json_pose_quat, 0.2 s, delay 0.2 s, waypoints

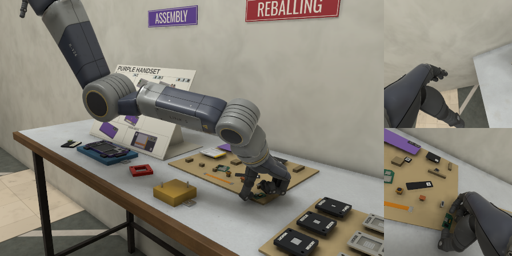R 231 -672 3, 10 14 -98, 81 -58 0, 22, tips 16 21 106, 17 72 108, 6 44 74, -10 40 66, -21 39 60. L 493 278 446, 0 0 -100, -100 0 0, 96, tips 15 12 123, 21 -106 124, 4 -106 125, -13 -107 122, -28 -104 102. Base. Camera -424 -785 335, 89 38 -25, 40 -92 1
{"right": {"position": [0.231, -0.672, 0.003], "rotation": [0.039, -0.887, -0.454, -0.078], "gripper": 0.022, "thumb": [0.016, 0.021, 0.106], "index": [0.017, 0.072, 0.108], "middle": [0.006, 0.044, 0.074], "ring": [-0.010, 0.040, 0.066], "little": [-0.021, 0.039, 0.060]}, "left": {"position": [0.493, 0.278, 0.446], "rotation": [0.002, 0.707, -0.707, -0.001], "gripper": 0.096, "thumb": [0.015, 0.012, 0.123], "index": [0.021, -0.106, 0.124], "middle": [0.004, -0.106, 0.125], "ring": [-0.013, -0.107, 0.122], "little": [-0.028, -0.104, 0.102]}, "base": [0.000, 0.000, 0.000]}

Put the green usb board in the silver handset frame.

{"right": {"rotation": [0.041, -0.889, -0.449, -0.078], "gripper": 0.014, "thumb": [0.017, 0.026, 0.106], "index": [0.018, 0.064, 0.108]}, "left": {"rotation": [0.002, 0.707, -0.707, 0.000]}}
